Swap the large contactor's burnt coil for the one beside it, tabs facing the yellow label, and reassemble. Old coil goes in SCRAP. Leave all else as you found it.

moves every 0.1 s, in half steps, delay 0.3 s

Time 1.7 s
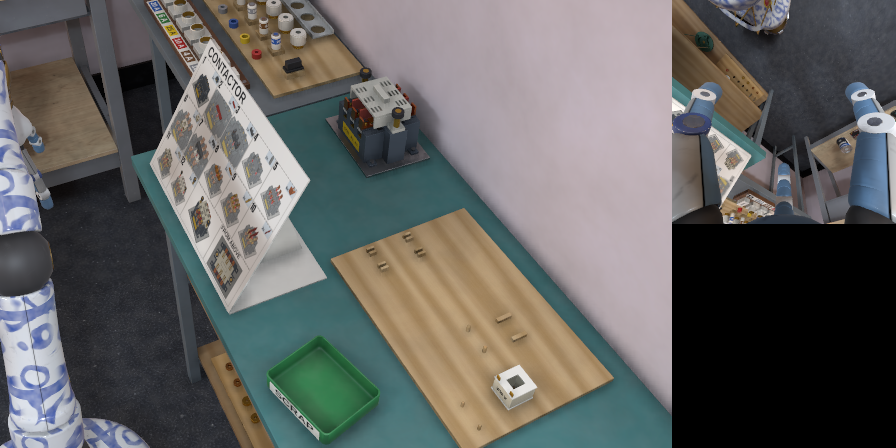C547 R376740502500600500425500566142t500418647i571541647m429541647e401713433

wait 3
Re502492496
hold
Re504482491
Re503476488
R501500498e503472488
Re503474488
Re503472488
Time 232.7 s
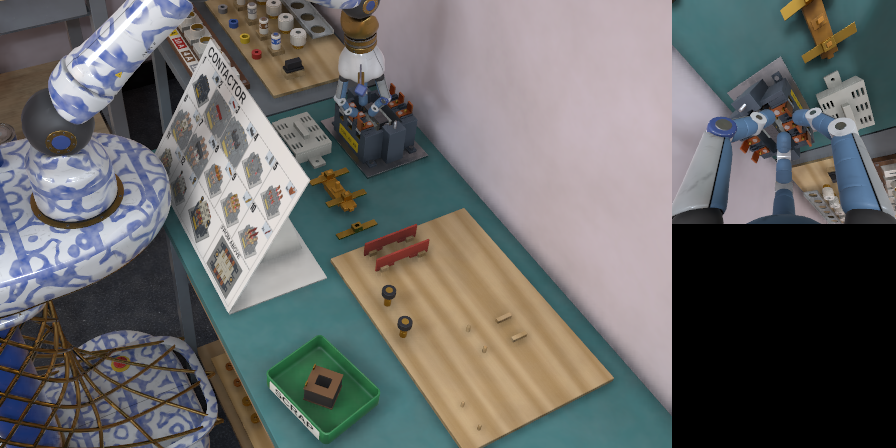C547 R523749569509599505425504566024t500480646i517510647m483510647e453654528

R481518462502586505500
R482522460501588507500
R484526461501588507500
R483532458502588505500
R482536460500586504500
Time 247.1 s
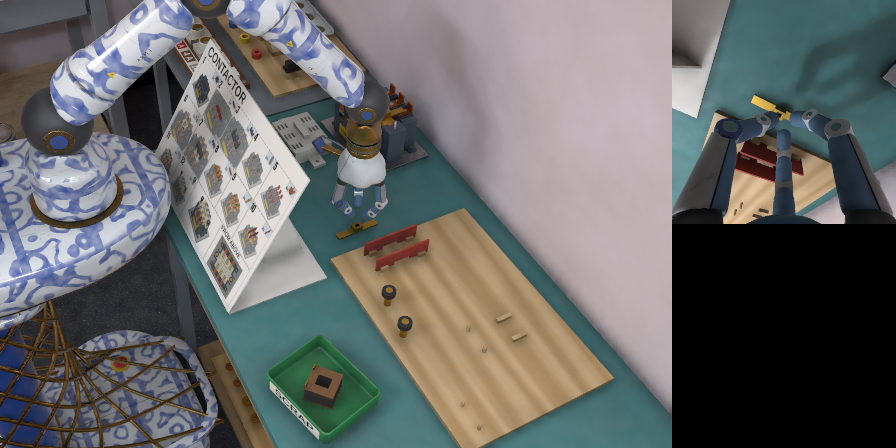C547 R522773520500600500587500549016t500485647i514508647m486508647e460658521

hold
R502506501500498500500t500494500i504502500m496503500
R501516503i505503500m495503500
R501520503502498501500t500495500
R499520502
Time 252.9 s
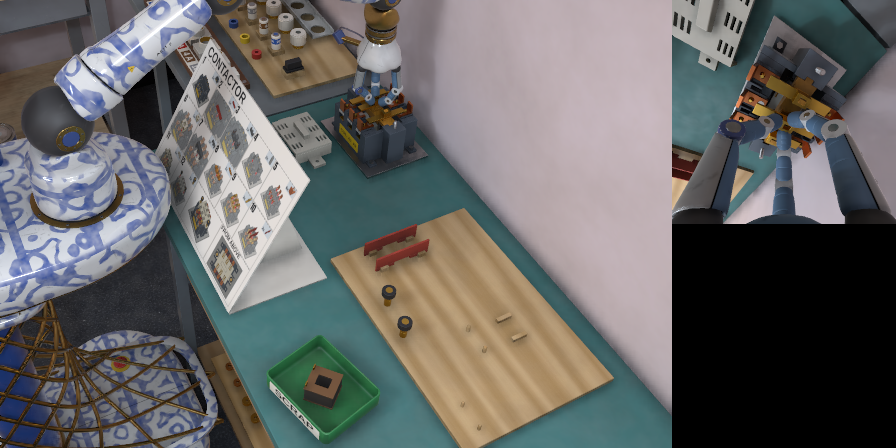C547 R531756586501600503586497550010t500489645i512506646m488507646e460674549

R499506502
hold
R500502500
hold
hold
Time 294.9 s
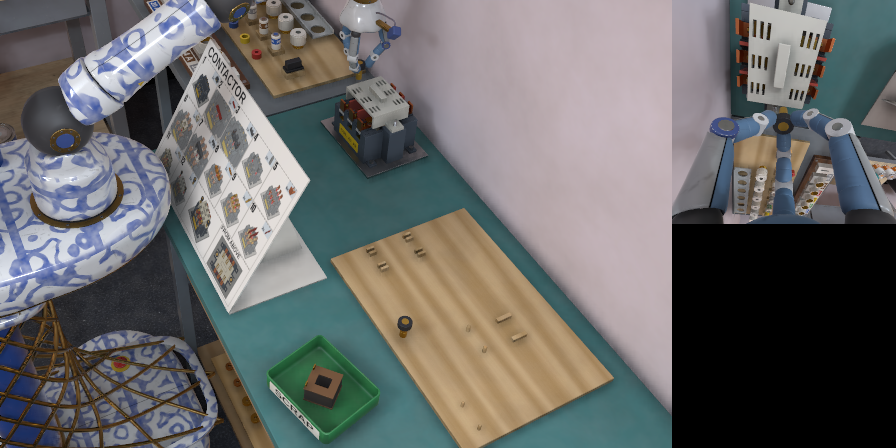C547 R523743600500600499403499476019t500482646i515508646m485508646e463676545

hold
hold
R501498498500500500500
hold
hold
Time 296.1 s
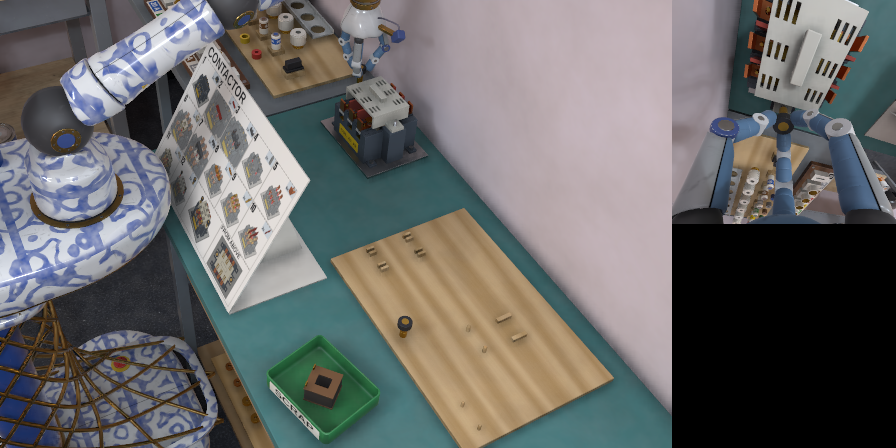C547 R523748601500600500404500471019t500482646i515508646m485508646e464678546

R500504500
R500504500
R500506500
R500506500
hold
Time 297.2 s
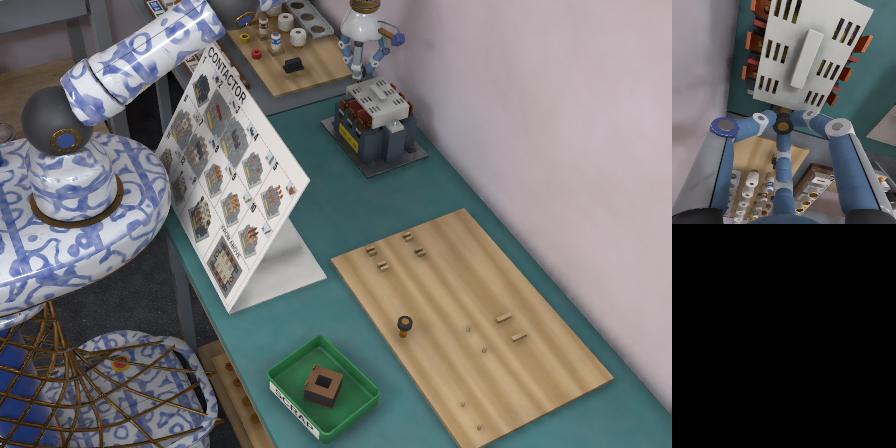C547 R523749601500600500404500471019t500481646i515508646m485508646e464678546

R499500502500508500500
R499500502500516500500
R499500502500530500500
R499500502500544500500
R499500502500564500500m514489492
R500500500500582500500
R500500500501600498500
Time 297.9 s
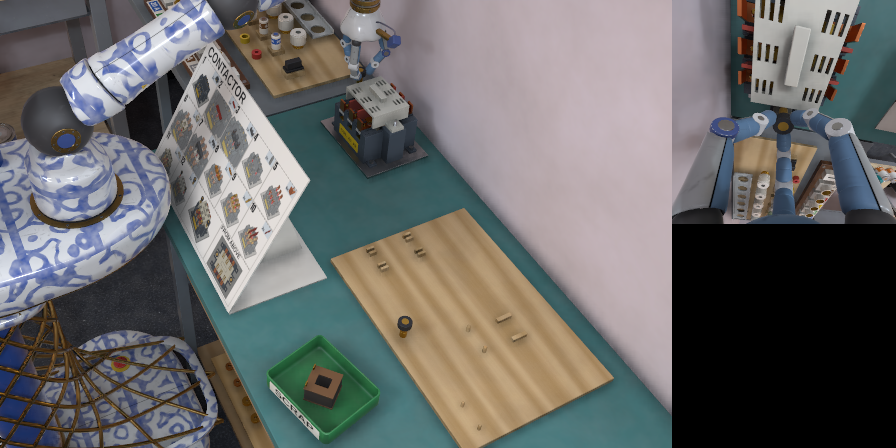C547 R523749601500600500400500492019t500481646i515508646m485508646e464678546

R500500500501612498500
R500500500500618500500
R500500500500620500500
R500500500500620500500
R500500500500620500500
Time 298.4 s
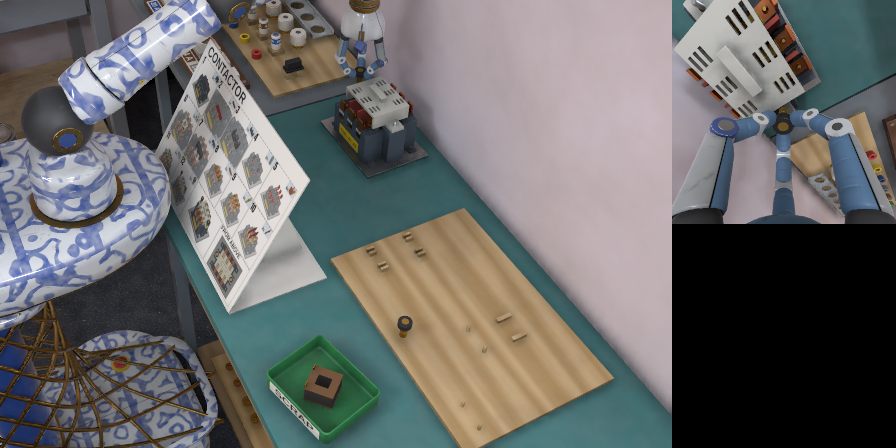C547 R523749602500600500433500575019t500481646i515508646m485508646e462677549

R500500500501620498500
R498500499501618498500
R498500499500618500500
R498500499500620500500
R498500499501620498500
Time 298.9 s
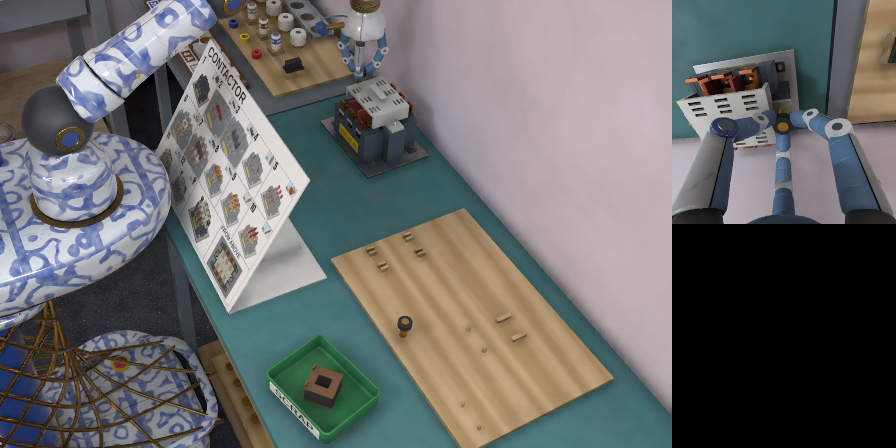C547 R523749602500600500536500593019t500482646i514508646m484508647e459677552

R498498499501620498500
R498498499500618500500
R498500499502618501500t500513494i486490492m515489491
R498498499501620498500
R498498499501620498500
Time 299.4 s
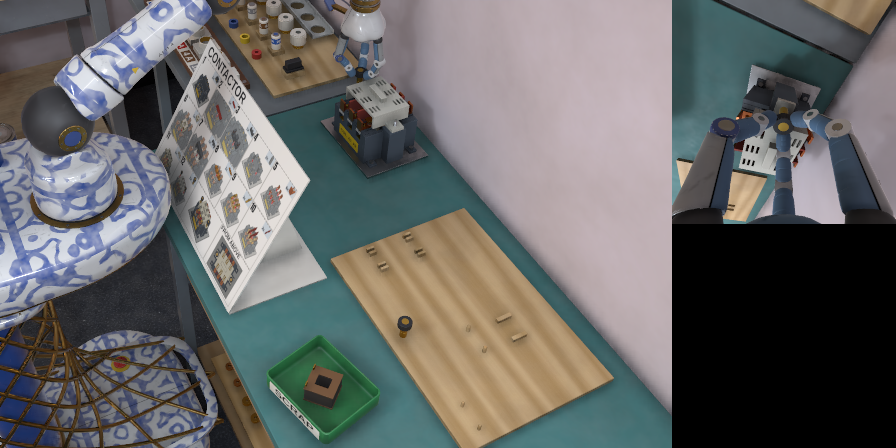C547 R523750602500600499599500510019t500482646i514509646m484508647e457677555

R498498499501620498500
R498498499501620498500
R497498501501618498500
R497498501501618498500
R497498501501620498500
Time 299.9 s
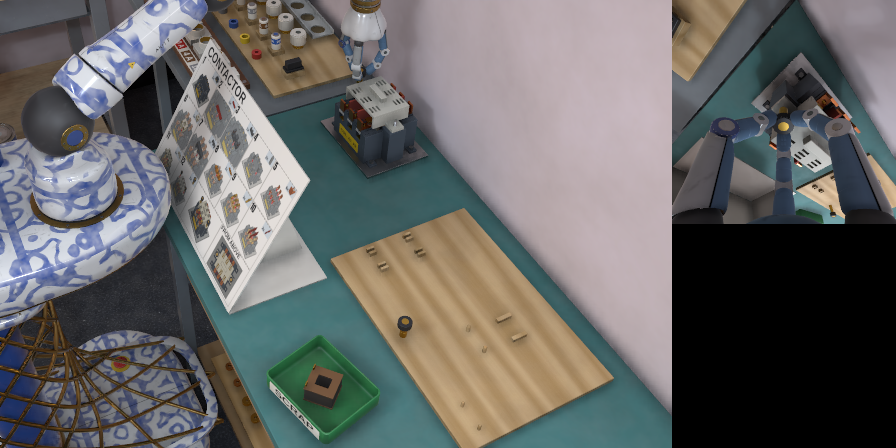C547 R523750601500600500554500416019t500482646i515508646m485509647e455678558

R499498502503616499500
R500498500503602499500
R499498502501580498500
R499498502500546500500
R499498502500516500500
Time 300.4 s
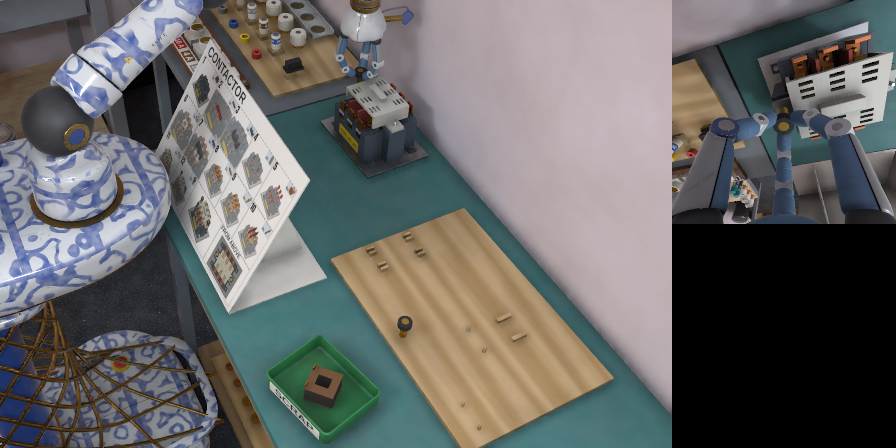C547 R523750601500600500454500411019t500482646i515508647m485509647e453678561

Ri484491491
hold
Rt500510496i488493494m511491494
R500498500500484500500t500503499i496497498m504497498
R500498500500466500500t500499500i501500500m499500500
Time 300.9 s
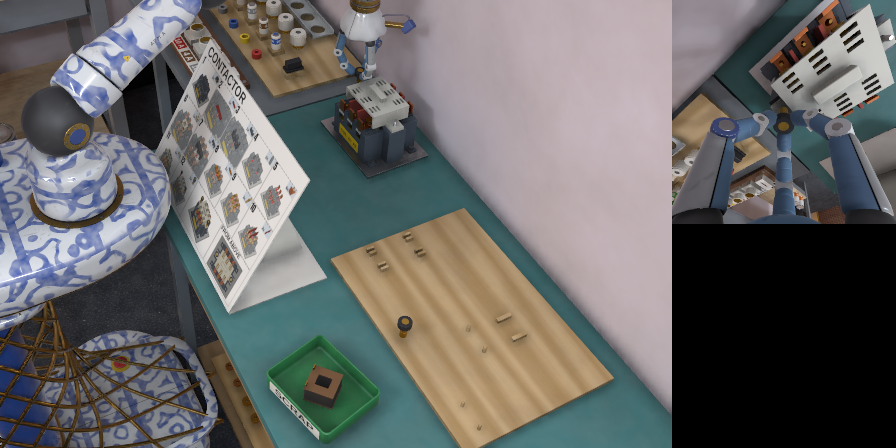C547 R523750601500600500437500423019t500482646i515508647m485509647e453679562

R499498502500446500500t500499500i501500500m499501500
R500500500500430500500t500498500i501500500m499501500
R500500500499410502500t500498500i502500500m498501500
R500500500499396502500i502500499
R500500500499390502500
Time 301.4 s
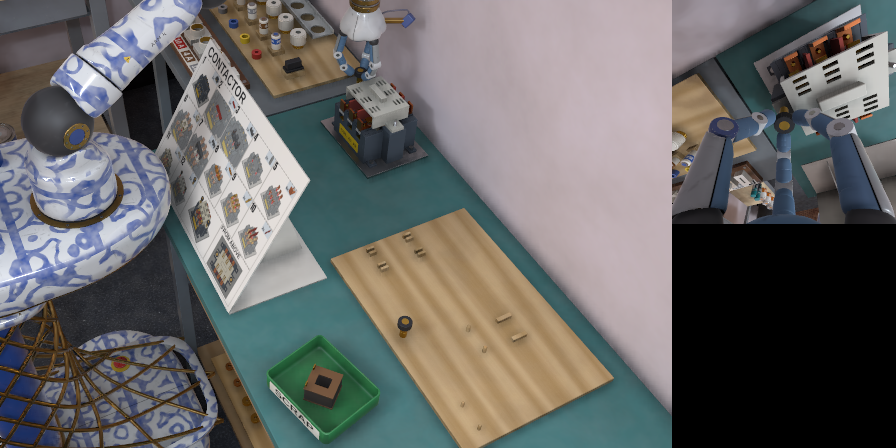C547 R523750602500600500469500405024t500480647i517510647m483509647e453678561

R498500499500388500500i502501500m499501500
R500500500500386500500i501501500
R500500500499386502500
R501500498499388502500t500499500
R500500500499388502500
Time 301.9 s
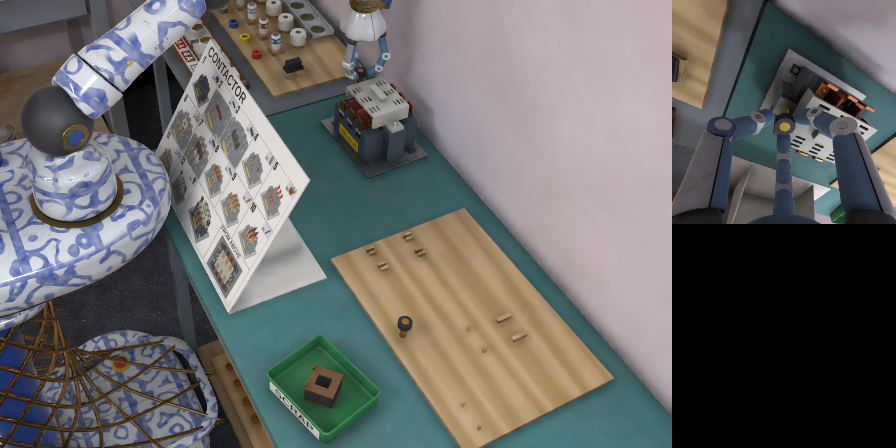C547 R523750602500600500563500423028t500478647i520511647m481511647e455677558

R500498500499388502500
R500500500499386502500
R500500500500386500500
R498500499500388500500
R498500499499388502500
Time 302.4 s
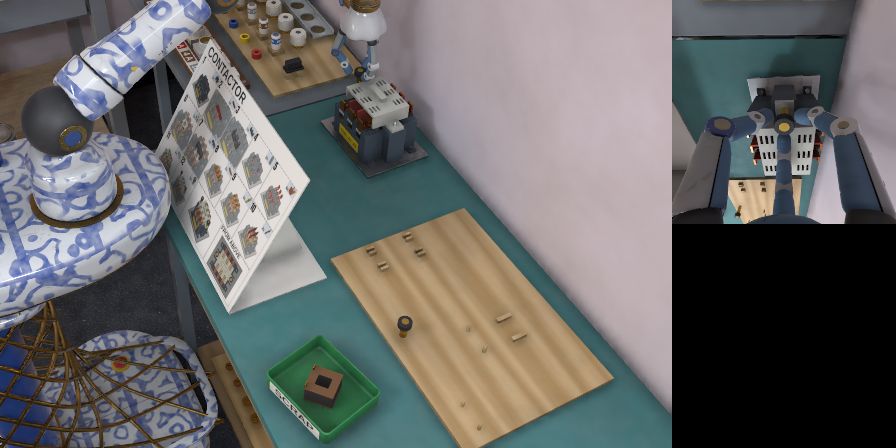C547 R523750602500600500599500515029t500477647i520511647m481511647e458677555

R500500500499388502500
R500500500499388502500
R500500500500386500500
R500500500500386500500
R500500500499388502500
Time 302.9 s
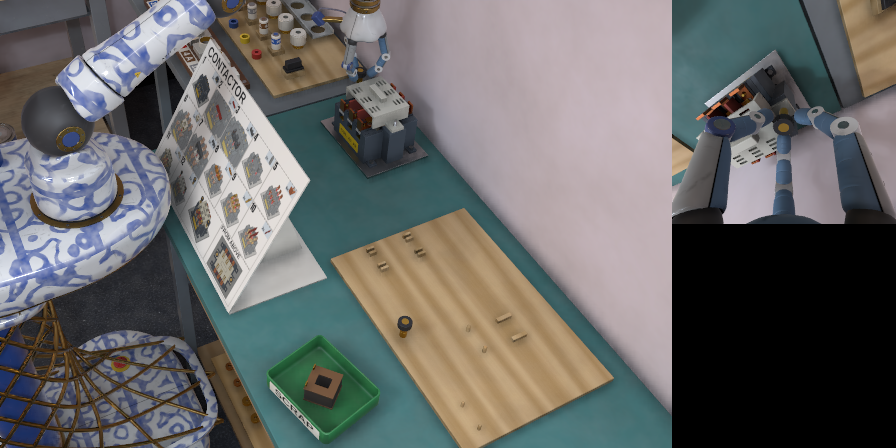C547 R523750602500600500537500593029t500477647i520511647m481511647e460677552

R500500500497388501500
R500500500500388500500
R498500499500386500500
R498498499499386502500
R500500500499388502500
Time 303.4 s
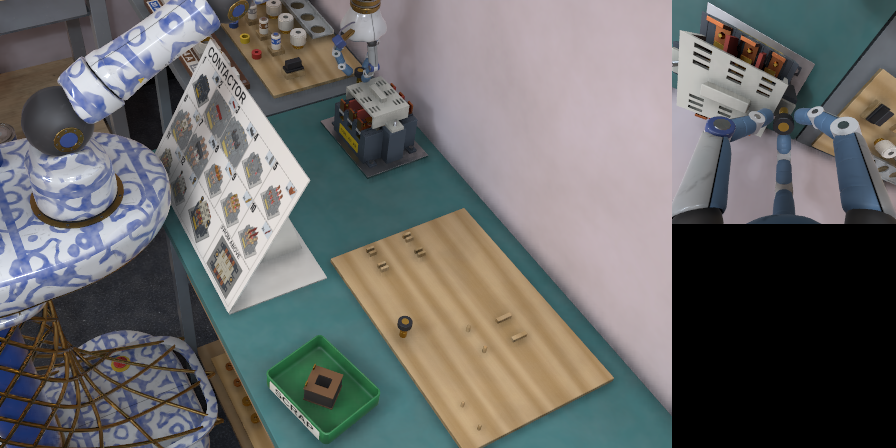C547 R523750602500600500439500579029t500477647i520511647m481511647e462678549

R500500500500390500500
R500500500500402500500
R499498502500422500500
R500500500500454500500
hold
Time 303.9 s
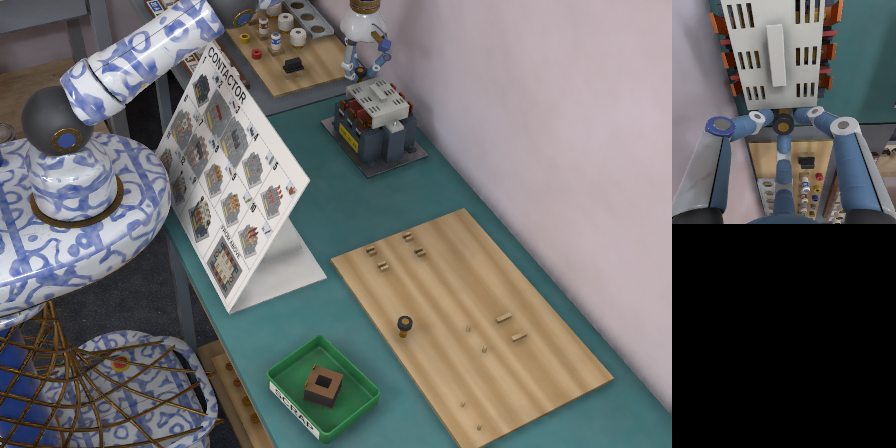C547 R523750601500600500400500491029t500477647i520511647m481511647e464678546

hold
hold
R500500500500508500500t500506500i496498500m505497500
R500500500500518500500
R500498500500530500500t500506500i496498500m505497500
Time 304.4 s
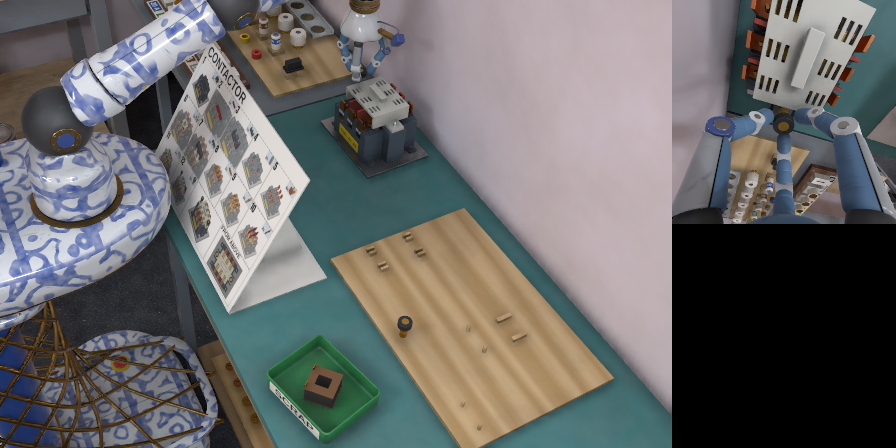C547 R523750602500600500404500471029t500477647i520511647m481511647e465679546

R498500499500544500500t500500499i499500500
R498500499500564500500t500507497i493496497m507496496
R500500500500582500500t500512494i487493493m513492492
R501498498500600500500t500516493i483491491m516490490
R499498497501614498500i484491491
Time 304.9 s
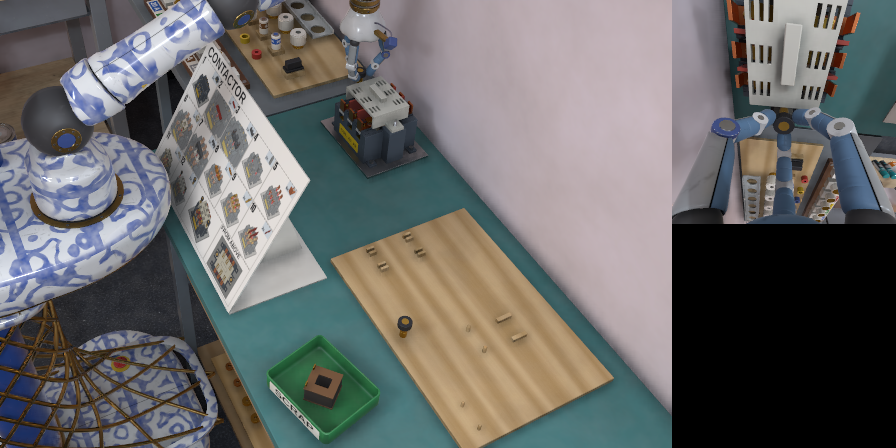C547 R523750602500600500400500505021t500480647i517509647m486509647e464678547

R499498497501618498500m515489491
R498498499500620500500
R498498499500620500500
R498498499501620498500
R498496499501618498500
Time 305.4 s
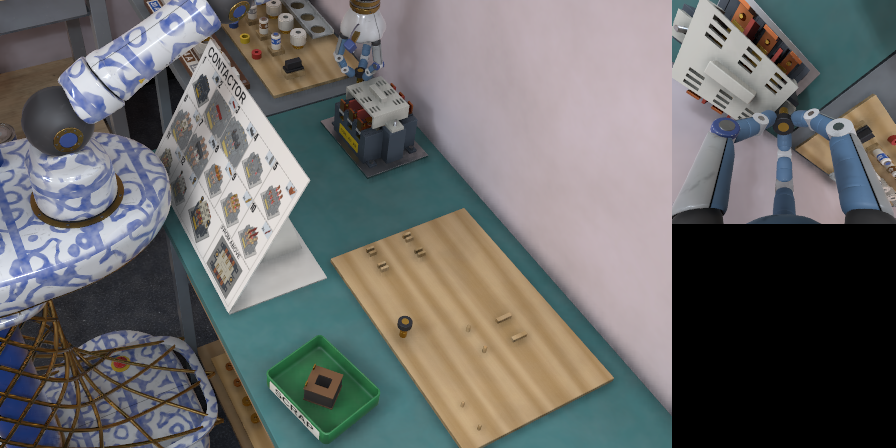C547 R523750602500600500452500588019t500482647i515509646m486509647e462677549

R498496499500618500500
R498498499500620500500
R498496499501620498500
R498496499501620498500i486490492m515488490
R498496499503620499500
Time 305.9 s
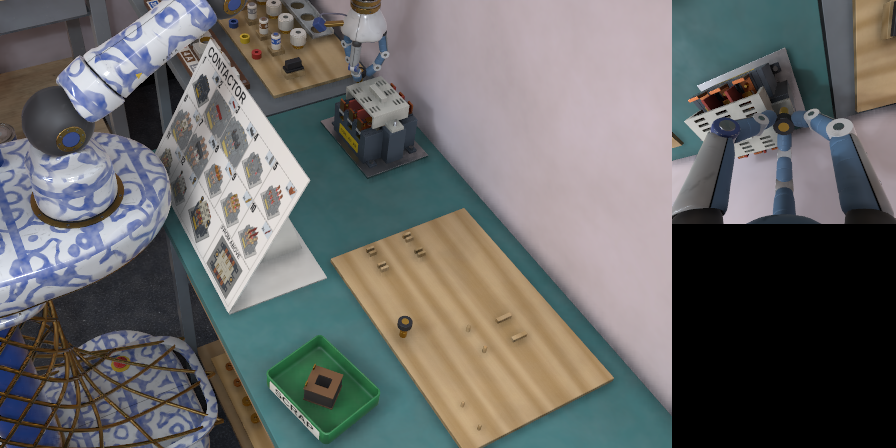C547 R524750601500600499556501583019t500482647i515509646m486509647e460677553

R497496501503618499500
R497496501501618498500
R497496501501620498500
R497496501501620498500
R497496501501620498500
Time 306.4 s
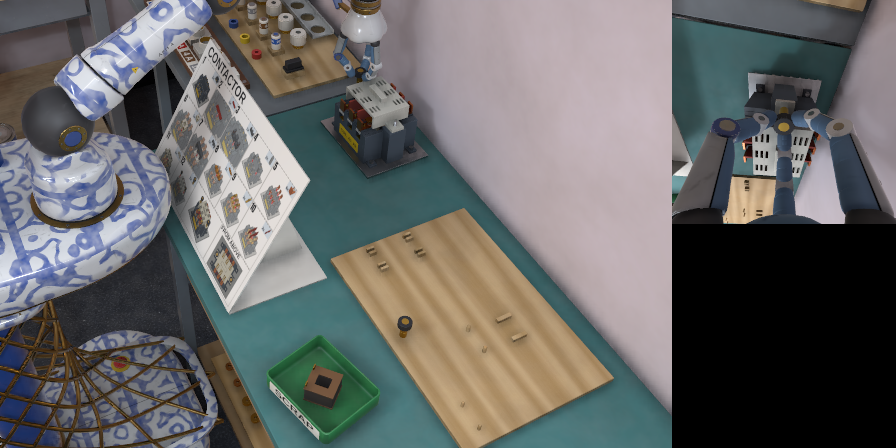C547 R523750601500600500599500488019t500482647i515509646m486509647e457677556

R499496502501620498500
R499496502501618498500
R499496502501618498500
R499496502501620498500
R500496500501616498500i486489491m515487490
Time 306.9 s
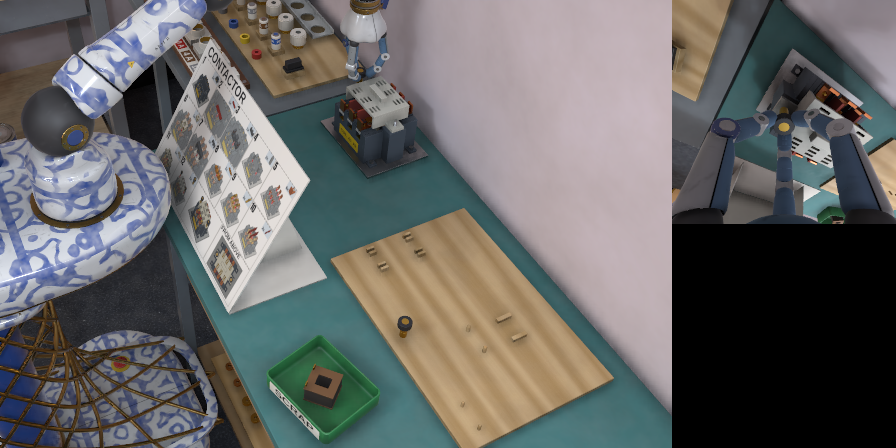C547 R523750601500600500534500406019t500482647i515509646m486509647e455678559

R500496500501602498500
R500496500501580498500
R500496500501546498500
hold
R500496500500502500500
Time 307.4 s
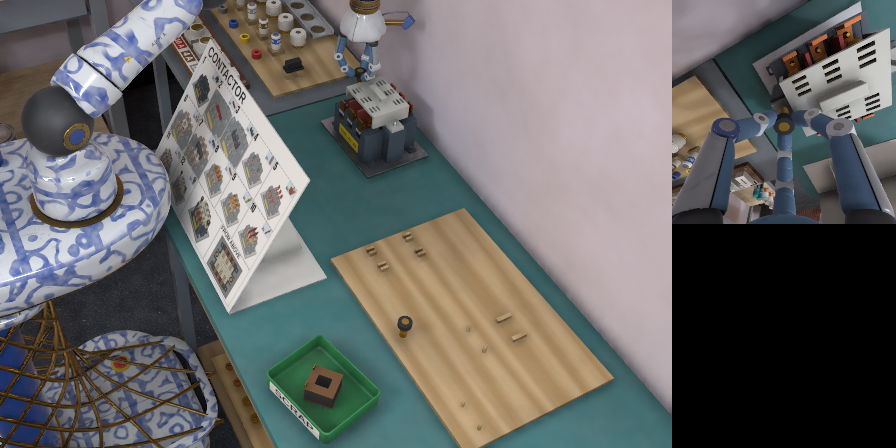C547 R523750602500600500443500418019t500482647i516509646m486509647e453679561

hold
R500496500500498500500t500510496i489492494m511490493
R500496500500484500500t500504499i496497498m504496498
R500496500500468500500t500499500i501500500m499500500
R500496500500448500500i501500500m499501500
R500498500500430500500t500498500i502500500m499501500
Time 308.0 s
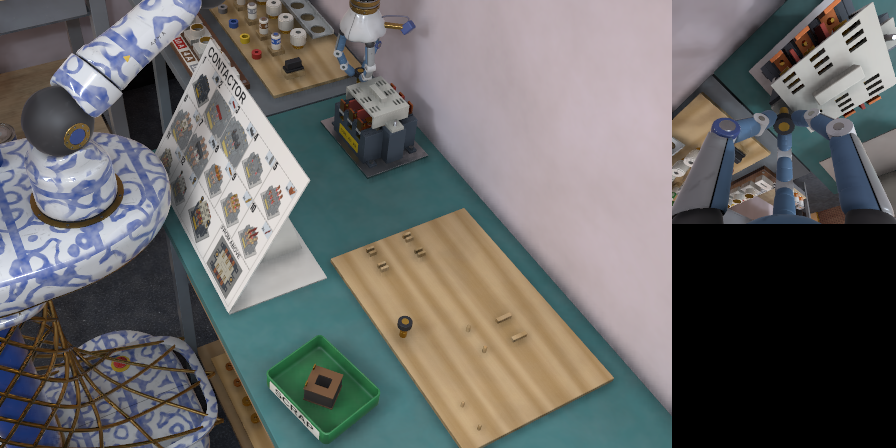C547 R523750602500600500438500421020t500482647i516509647m486509647e453678561

R501500498499410502500t500498499i502500499m499501499
R501500498497396501500t500497499i503501499m498502499
R500500500497388501500t500498500i502501500
R500500500499388502500i501500500m499501500
R500500500499388502500m498501500
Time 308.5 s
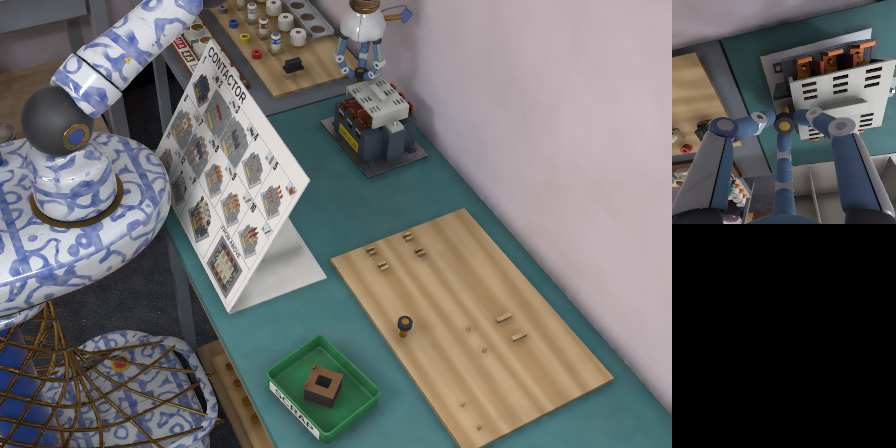C547 R523750602500600500496500400025t500479647i518511646m483510647e454678559

R501500498500388500500m499500500
R498500499499386502500m499500500
R500500500499386502500
R500500500499388502500
R500500500499388502500
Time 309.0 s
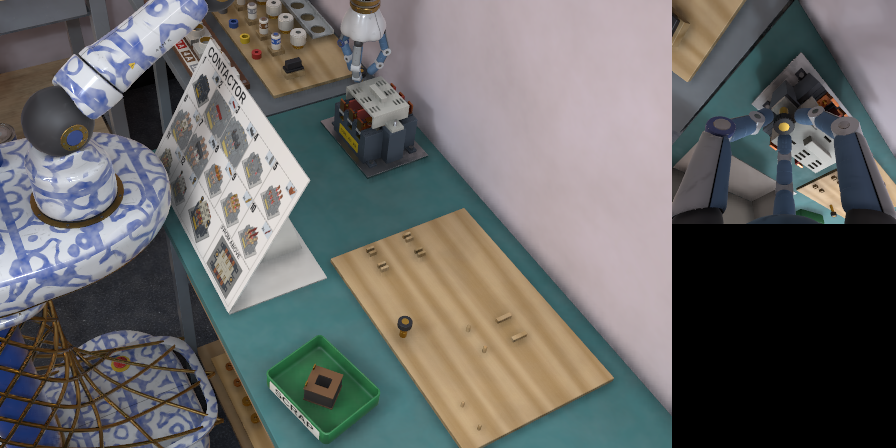C547 R523750602501600500584499446029t500477647i520511646m481512646e456677556

R500498500499388502500
R500500500499388502500
R499500497500386500500
R498500499500386500500
R500498500499388502500
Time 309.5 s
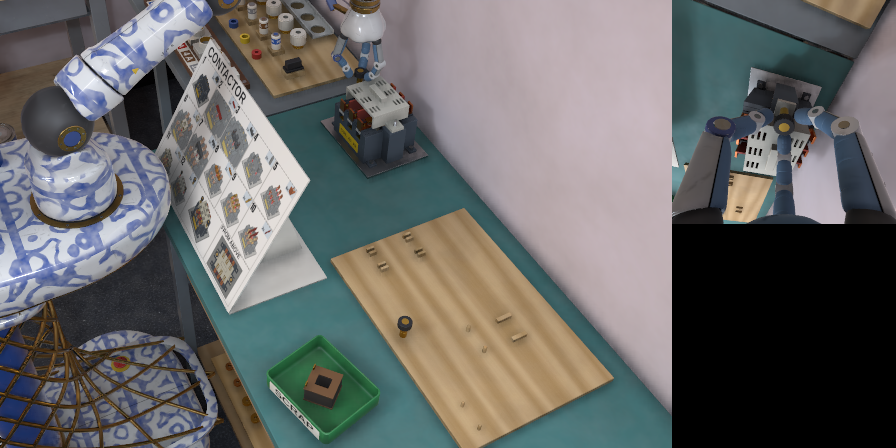C547 R523750602500600500590500545029t500477647i520511646m481512646e459677553

R500500500499388502500
R500500500499388502500
R500500500500386500500
R500500500500386500500
R500500500497388501500
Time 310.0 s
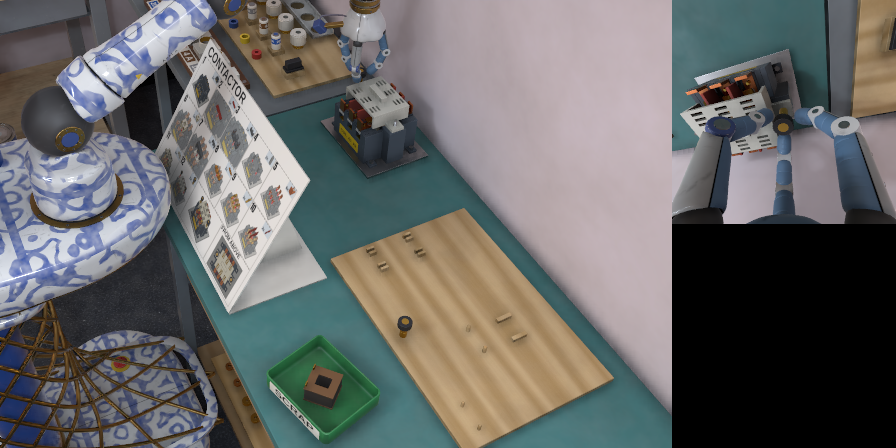C547 R523750601500600500507500600029t500477647i520511646m481512646e461677550

R500500500497388501500
R500500500500388500500
R498500499500388500500
R498498499499390502500
R500500500499402502500
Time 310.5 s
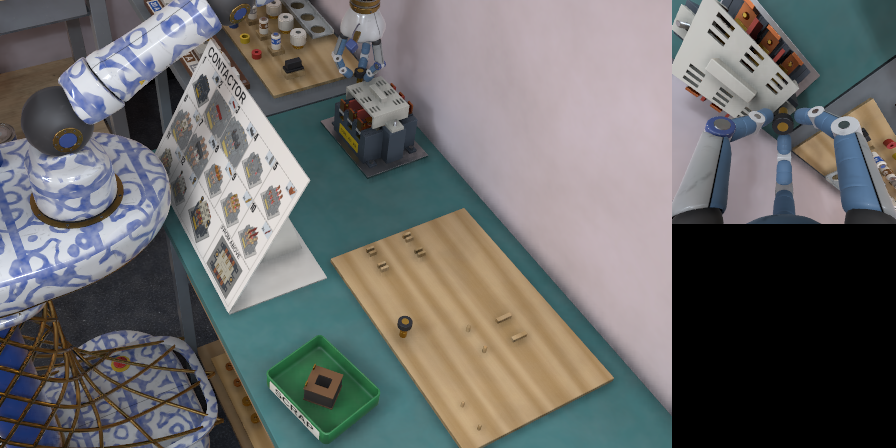C547 R523750602500600500417500556029t500477647i520511646m481512646e463678548

R500500500500420500500
R500500500500454500500
R500500500500484500500
hold
hold
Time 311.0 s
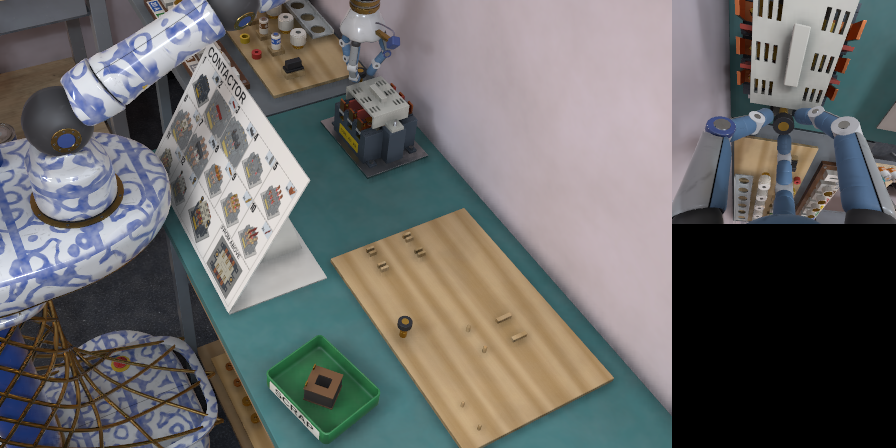C547 R523750601500600500403500474029t500477647i520511646m481512646e465679546

R500498500500508500500t500504499i498499500m502498500
R500498500500518500500t500506499i496498500m504497500
R500500500500530500500t500505500
R500500500500544500500t500499500i496498500m504498500
R499500497500564500500i500501500m504498500
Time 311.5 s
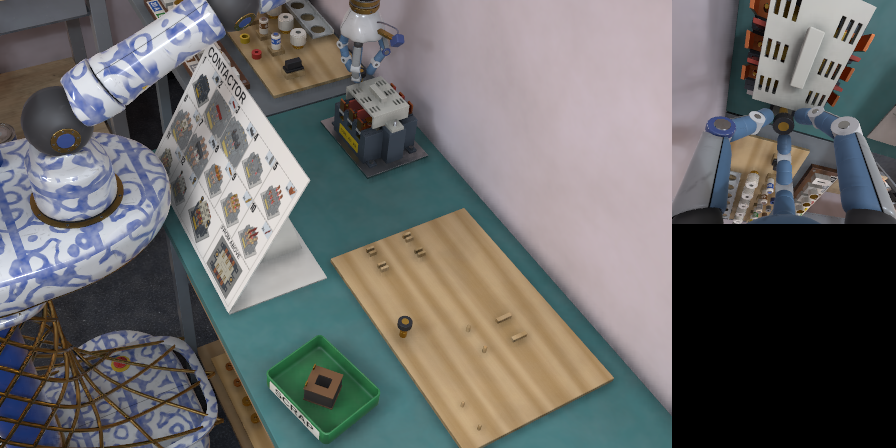C547 R523750602500600500403500475026t500479647i519511646m482511647e465679546

R498500499501582498500t500504498i497499498m503498498
R500500500501600498500t500511496i490495495m508494495
R501498498501612498500t500515494i485492492m513490491
R501498498500618500500t500515493i485491492m514490491
R500498500500620500500t500514494m514489491
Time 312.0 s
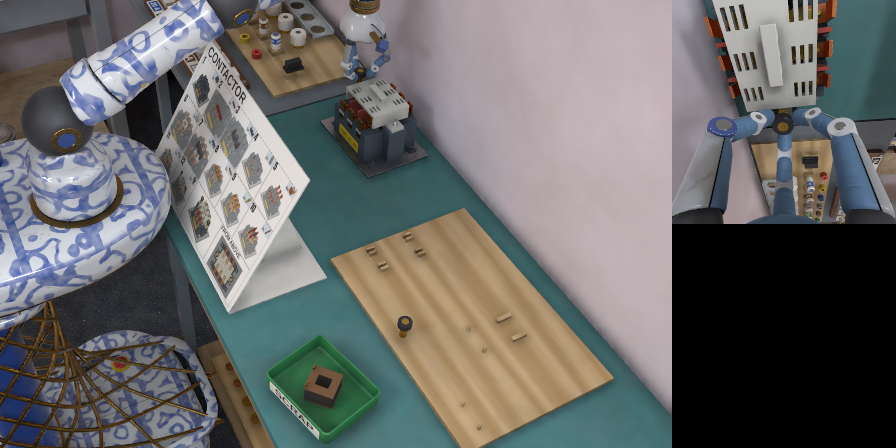C547 R523750602500600500405500530021t500480647i516509646m486509647e463678548

R498498499501620498500i487491493
R498496499501620498500
R498496499501620498500
R499498497501620498500
R498496499503618499500
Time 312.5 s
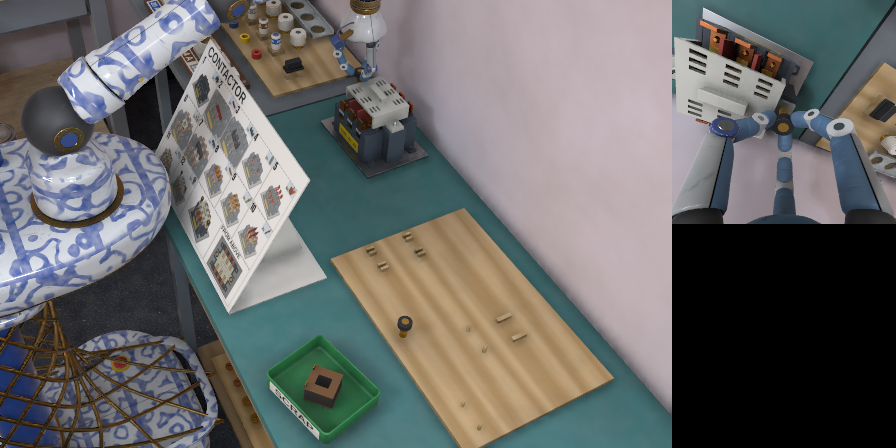C547 R523750602500600500483500598019t500481646i514509645m486509646e461677551

R498496499503618499500
R498496499500620500500i487490492m514487491
R498496499500620500500
R498496499501620498500
R498496499501620498500
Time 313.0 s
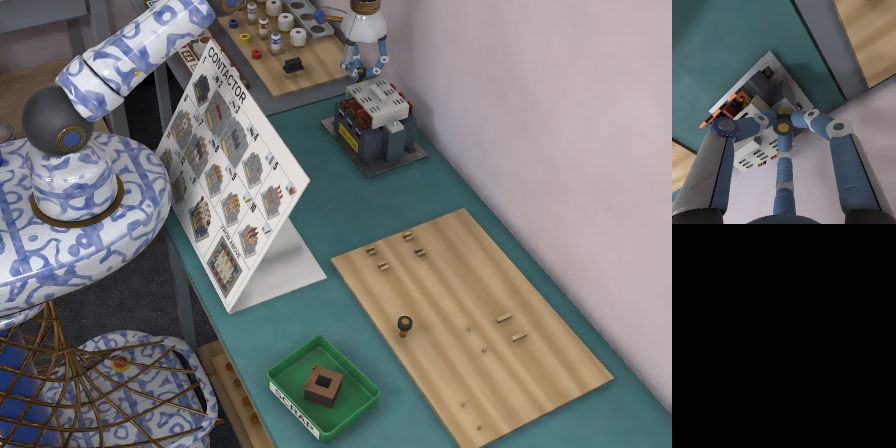C547 R523750602500600500580500560019t500482646i515509646m486510646e459677554

R497496501501620498500
R497496501501618498500
R497496501501618498500
R497496501501620498500
R497496501501620498500
